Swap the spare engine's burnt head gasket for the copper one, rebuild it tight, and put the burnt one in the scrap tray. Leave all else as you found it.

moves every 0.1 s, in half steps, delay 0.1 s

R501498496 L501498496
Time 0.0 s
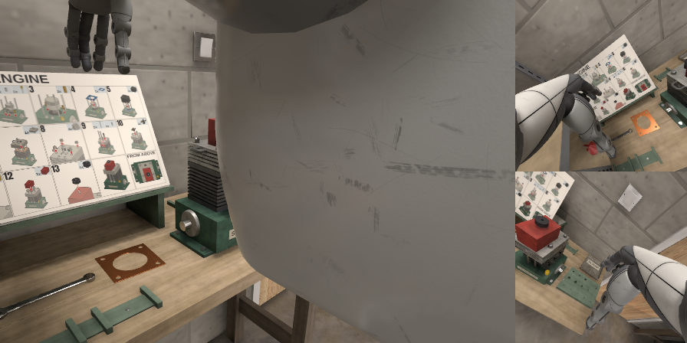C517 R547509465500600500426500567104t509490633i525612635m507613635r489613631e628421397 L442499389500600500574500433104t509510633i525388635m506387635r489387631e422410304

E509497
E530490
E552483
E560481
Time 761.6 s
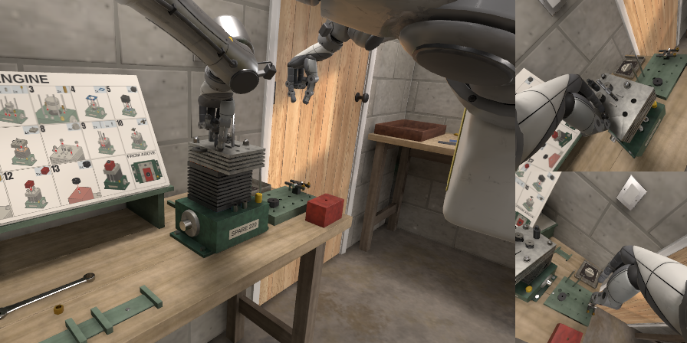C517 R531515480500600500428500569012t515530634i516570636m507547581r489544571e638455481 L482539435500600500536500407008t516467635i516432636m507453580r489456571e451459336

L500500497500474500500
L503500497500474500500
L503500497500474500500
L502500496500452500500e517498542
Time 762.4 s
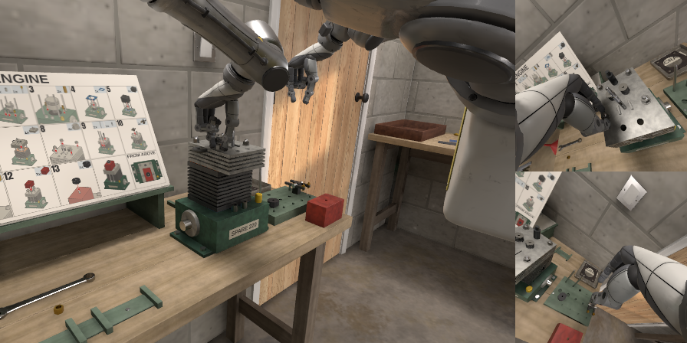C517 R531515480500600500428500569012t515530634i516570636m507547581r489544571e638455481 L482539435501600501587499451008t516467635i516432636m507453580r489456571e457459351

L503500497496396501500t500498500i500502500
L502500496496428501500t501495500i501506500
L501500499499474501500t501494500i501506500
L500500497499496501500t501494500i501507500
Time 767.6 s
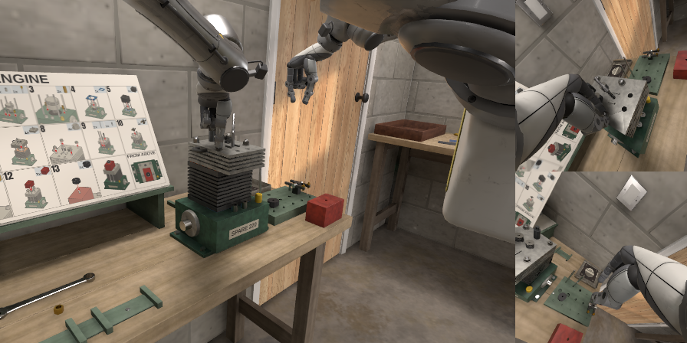C517 R531515480500600500428500569012t515530634i516570636m507547581r489544571e638455481 L482539435500600499527499404003t516462634i517435635m507451569r489454561e451457335

L503500500501394501500m500501502r500501502
L503500500499394501500t500501500i500499500m500500503r500501503
L501500499499394501500t500501500m500500504r500501504e553500596
L503500497499394501500
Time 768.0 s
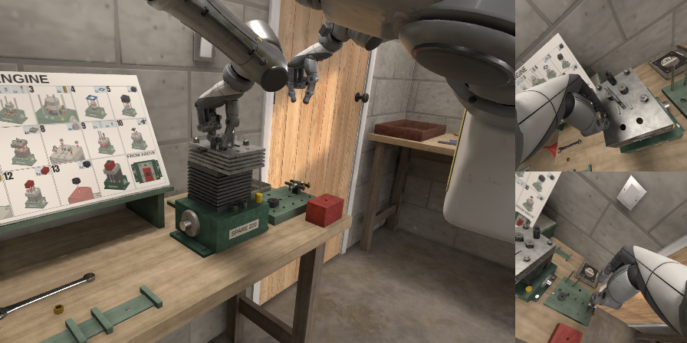C517 R531515480500600500428500569012t515530634i516570636m507547581r489544571e638455481 L482539435501600501586499449006t516465634i517433636m507453571r489455564e457459350

L503500497497394503500t500501500m499500506r500501505e556508585
L503500497496422501500t501497500i500504500m499500506r500501505
L503500497497468503500
L502500496499494501500i500505500
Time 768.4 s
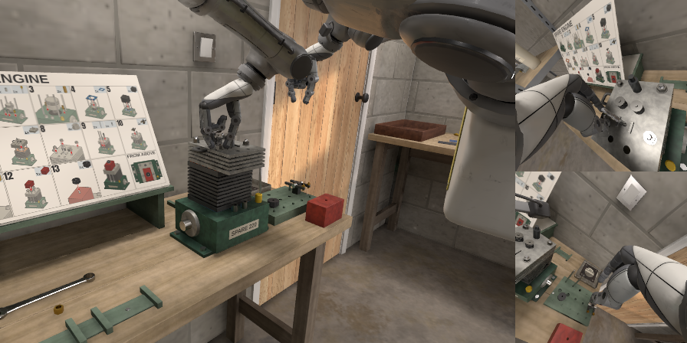C517 R532515480500600500428500569012t515530634i516570636m507547581r489544571e638455481 L482539435501600501599499516006t516465634i517433636m507453578r489457570e467459365

L499498496500496500500t500497500i500505500
L500500497500494500500i500505500
L501500499t501497500i501506500
Lt500499500i501503499
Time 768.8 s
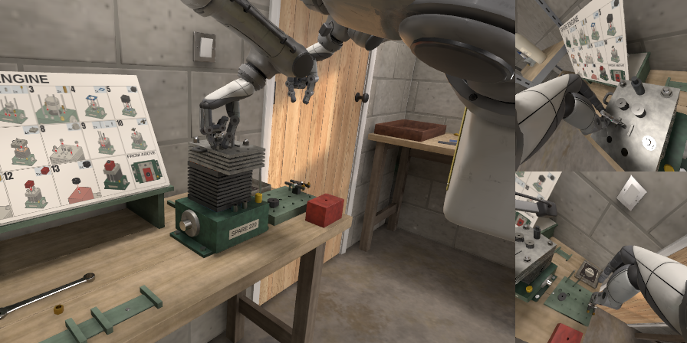C517 R531515480500600500428500569012t515530634i516570636m507547581r489544571e638455481 L482539435500600500598500521000t516462634i517439636m507453580r489457571e467459366

Lt500495498i501507497m500500499r500500499
Lt501489497i502512495m500500496r500500497
Lt501489497i502513496
Lt501490497m500500497r500500497
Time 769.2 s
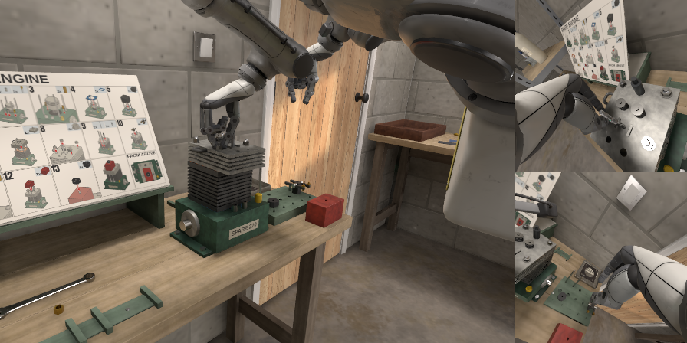C517 R531515480500600500428500569012t515530634i516570636m507547581r489544571e638455481 L482539435500600500598500521000t517459633i518442635m507453577r489457569e468459366

L500500497500502500500t501490497m500500497r500500497
L500500497500508500500t500491497m500500497r500500497
L500500497500534500500t500491497i502513495m500500497r500499497
L500500497501570499500t500491497m500500497r500499497
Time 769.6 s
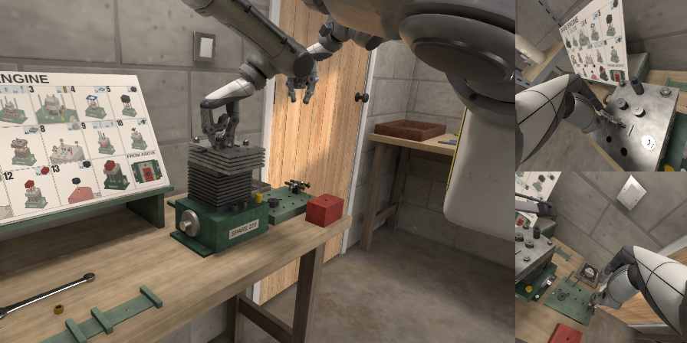C517 R531515480500600500428500569012t515530634i516570636m507547581r489544571e638455481 L482539435500600500598500519000t517459634i517440636m507452574r489457566e467459366

L500502497501596499500e455494432
L500502494500606500500t501490497m500500497r500499497
L500502494500606500500
L497502491501606499500t501490497m500499497r500499498e452508408
